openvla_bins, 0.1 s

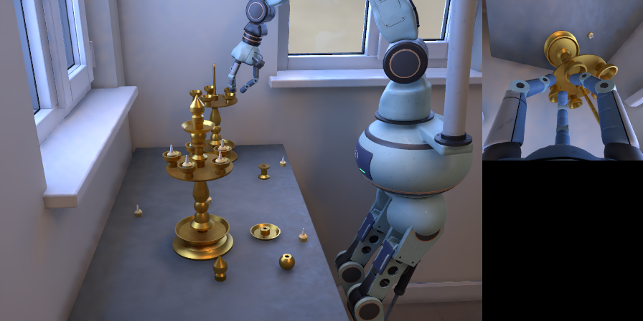R -14 -239 1569, -30 85 44, -95 -29 -8, 27, tips 0 -21 147, 19 11 147, -19 11 147. Base. Camera 648, -1 -92 -39

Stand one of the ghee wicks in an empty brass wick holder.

135 132 114 129 124 125 30 128 129 128 127 127 128 129 127 128 128 128 128
